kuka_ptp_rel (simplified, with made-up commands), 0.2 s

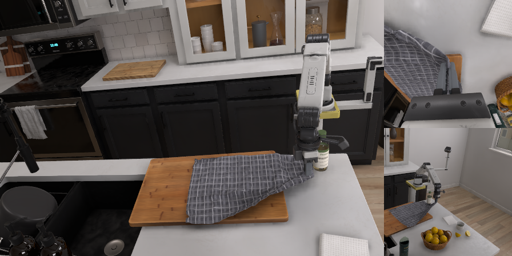R joints 12 43 69 1 68 -110, 664 -116 166, 0 1 -100, 99 13 0, 3. Camera 1486 -233 819, -84 -23 -49, -17 97 -16

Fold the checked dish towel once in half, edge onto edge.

PTP_REL {A1 2.55, A2 -6.70, A3 5.40, A4 0.88, A5 1.25, A6 5.15}
GRIP(0.0)
